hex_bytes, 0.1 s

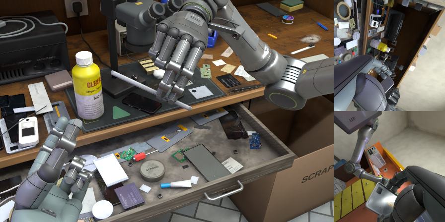R 10 382 561, -42 74 -52, 0 -57 -82, 67, tips 18 12 148, 28 97 149, 7 98 149, -12 51 67, -26 50 60. L -132 348 413, 40 -62 67, 31 -60 -74, 90, tips 18 -2 148, 29 -109 149, 8 -109 149, -12 -47 79, -26 -47 71. Camera 749, 1 60 80, 100 -2 0

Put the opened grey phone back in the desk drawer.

87D7137DD86581A87389680080080080080080080080080080080080080080080080080080080080080037F800800800800800800800800800800800800800800800
